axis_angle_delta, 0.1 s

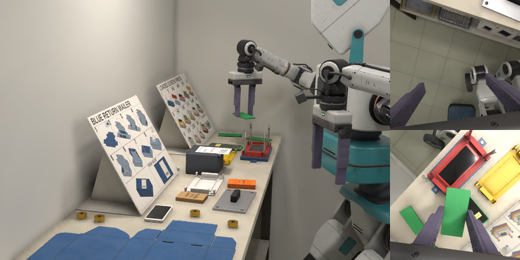R 269 -495 145, 1 -1 -100, 98 20 0, 47. L 290 300 148, 0 0 -100, 0 -100 0, 128. Base. Camera 922 1548 561, -21 -95 -22, -98 21 1

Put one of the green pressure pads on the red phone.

right position: -1.3 5.0 -0.1; rotation: 0.04 0.01 -1.00 18.3; gripper: 4.2
left position: 0.0 0.0 0.0
base: 0.0 0.0 0.0
